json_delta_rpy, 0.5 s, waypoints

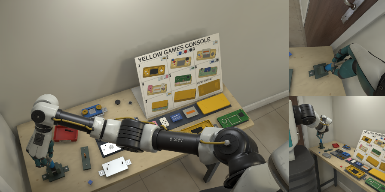R 564 -430 936, 0 0 -100, 50 87 0, 14, tips 15 32 125, 24 61 126, 6 62 125, -10 40 66, -21 39 59. Base. Camera 361 111 1993, -16 -57 -80, -97 22 4

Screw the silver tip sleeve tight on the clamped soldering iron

{"arm": {"position": {"x": 0.1, "y": -0.2, "z": 0.2}, "rotation": {"roll": -0.3, "pitch": -0.3, "yaw": -10.7}, "grip": 0.00, "thumb": {"thumb_x": 0.4, "thumb_y": 11.8, "thumb_z": -3.0}, "index": {"index_x": -1.0, "index_y": -8.9, "index_z": -1.4}, "middle": {"middle_x": 0.1, "middle_y": -6.3, "middle_z": -1.0}, "ring": {"ring_x": 0.0, "ring_y": 0.0, "ring_z": -1.5}, "little": {"little_x": -0.6, "little_y": 0.1, "little_z": -0.5}}, "base": {"forward": 0.1, "left": -0.2, "turn_left": 0.1}}
